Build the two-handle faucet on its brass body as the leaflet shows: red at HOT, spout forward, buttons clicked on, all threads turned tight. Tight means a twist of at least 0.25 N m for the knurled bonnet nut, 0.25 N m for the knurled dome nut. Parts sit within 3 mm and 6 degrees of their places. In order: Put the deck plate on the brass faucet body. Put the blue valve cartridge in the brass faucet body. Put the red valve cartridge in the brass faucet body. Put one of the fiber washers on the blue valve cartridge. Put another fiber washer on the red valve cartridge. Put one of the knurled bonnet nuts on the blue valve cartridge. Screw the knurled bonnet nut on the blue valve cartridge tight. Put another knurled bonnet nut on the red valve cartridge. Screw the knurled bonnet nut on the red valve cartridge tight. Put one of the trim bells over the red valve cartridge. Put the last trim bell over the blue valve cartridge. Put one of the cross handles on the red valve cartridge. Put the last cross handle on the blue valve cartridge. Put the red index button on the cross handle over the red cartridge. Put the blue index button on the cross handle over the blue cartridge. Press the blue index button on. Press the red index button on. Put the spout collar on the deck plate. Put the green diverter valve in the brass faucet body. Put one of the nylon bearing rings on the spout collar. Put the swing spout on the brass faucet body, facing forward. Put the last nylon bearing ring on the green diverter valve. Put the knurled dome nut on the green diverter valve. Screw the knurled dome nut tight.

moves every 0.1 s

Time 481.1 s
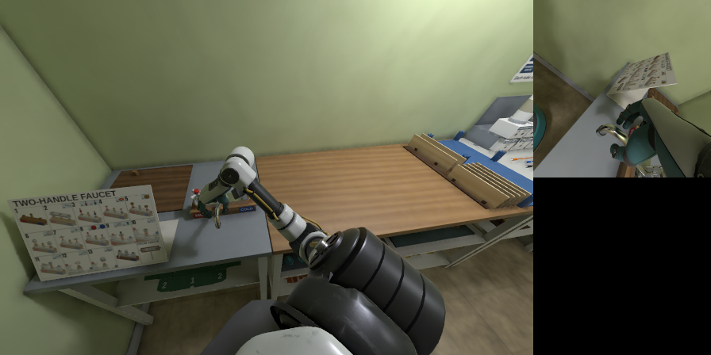C542 R456627345500600499402500480034t515522625i524571625m506572625r490540566l478539559e531623313 E452542

hold
hold
R499491499
R500481499t500494500i500506500m500506500
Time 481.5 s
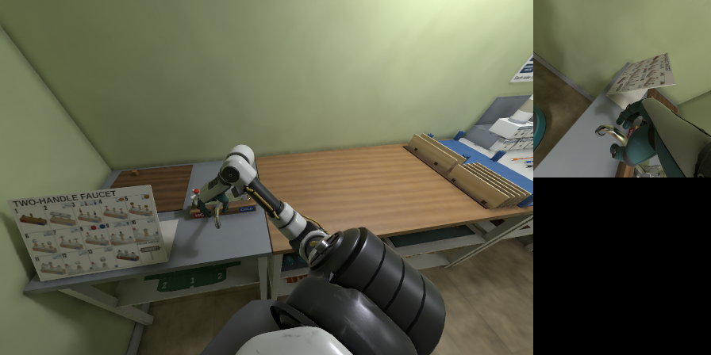C542 R456625345500600499402500480035t515522625i524572625m506572625r490540566l478539559e531622314 E452542

R504473502t500487500i500513500m500513500
R508469506
R514467511
R518469514
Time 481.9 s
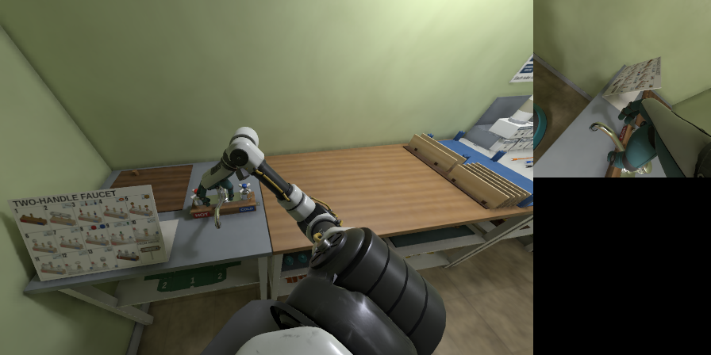C542 R461612349501600500402501480059t515510625i524584625m506584625r490540566l478539559e537613324 E452542

R517477512
R511487508
R504493503
R500497500
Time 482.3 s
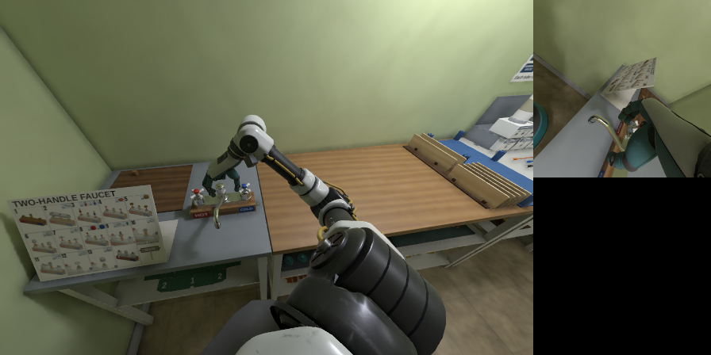C542 R465607352500600499402500480060t515509625i524584625m506584625r490540566l478539559e546603330 E452542

hold
hold
hold
hold
